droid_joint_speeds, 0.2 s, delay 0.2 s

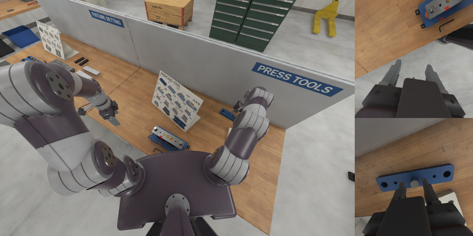R joints 39 71 15 51 0 43 6, 467 -520 61, 0 -1 -100, -71 -71 0, 45. L joints 20 2 24 112 0 42 -94, 359 296 314, 1 0 -100, -96 -28 -1, 66. Torso joints 856. Base. Camera 10 -7 866, 50 -4 -86, -9 -100 0

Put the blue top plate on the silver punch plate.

[0.01, 0.16, -0.02, -0.11, 0.00, -0.02, -0.01, 0.52, 0.00, 0.00, 0.00, 0.00, 0.00, 0.00, 0.00, 0.30, 0.000, 0.000, 0.000, 0.00]
